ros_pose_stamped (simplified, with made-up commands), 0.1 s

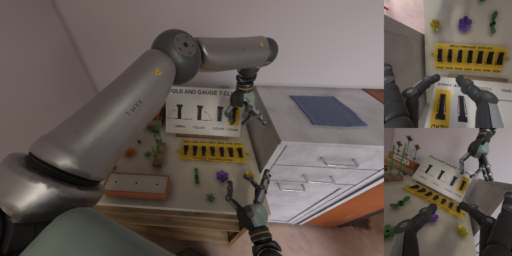R 431 -26 892, 84 54 2, 47 -75 47, 43, tips 0 -31 145, 23 103 129, 0 30 146, -23 102 129. L 655 37 981, -8 -8 -99, -31 95 -5, 31, tips 0 25 145, 23 -102 129, 0 -23 147, -23 -102 130. Base. Head 23 44. Camera 130 31 1416, 66 28 -70, 39 -92 0
right_pose: {position: {x: 0.4313, y: -0.0259, z: 0.8922}, orientation: {x: -0.604, y: -0.355, z: -0.713, w: 0.026}}
right_gripper: {position: 0.0433}
right_thumb: {thumb_x: 0.0000, thumb_y: -0.0312, thumb_z: 0.1447}
right_index: {index_x: 0.0230, index_y: 0.1027, index_z: 0.1290}
right_middle: {middle_x: 0.0000, middle_y: 0.0298, middle_z: 0.1464}
right_ring: {ring_x: -0.0230, ring_y: 0.1025, ring_z: 0.1293}
left_pose: {position: {x: 0.6549, y: 0.0372, z: 0.9806}, orientation: {x: 0.156, y: -0.986, z: 0.031, w: 0.047}}
left_gripper: {position: 0.0305}
left_thumb: {thumb_x: 0.0000, thumb_y: 0.0249, thumb_z: 0.1450}
left_index: {index_x: 0.0230, index_y: -0.1022, index_z: 0.1295}
left_middle: {middle_x: 0.0000, middle_y: -0.0233, middle_z: 0.1466}
left_ring: {ring_x: -0.0230, ring_y: -0.1023, ring_z: 0.1295}
base: {forward: 0.0000, left: 0.0000, turn_left: 0.000}
head: {pan: 0.400, tilt: 0.771}

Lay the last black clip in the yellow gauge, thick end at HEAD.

finished: true
